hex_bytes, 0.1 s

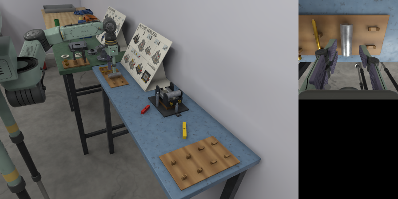R -199 529 1098, 0 100 0, 44 0 -90, 44. Base. Camera 603, 2 56 83, 100 -3 0

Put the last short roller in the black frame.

800800800800800800A11800800800
